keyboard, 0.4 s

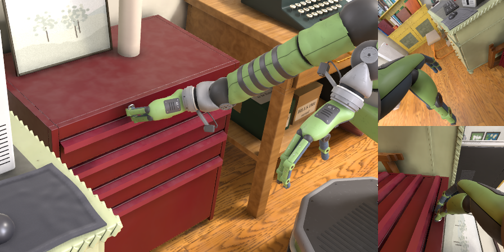R -57 807 1207, -62 50 61, -74 -11 -66, 6, tips 14 30 148, 23 50 144, 6 52 143. L 308 682 867, 0 100 0, 75 0 66, 118, tips 15 27 141, 23 -110 144, 6 -110 144. Camera 1034, 6 57 82, 100 -10 0

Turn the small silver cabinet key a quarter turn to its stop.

R> d26 s59 z38 thumb 1 -19 -1 index 0 19 0 middle 0 17 0
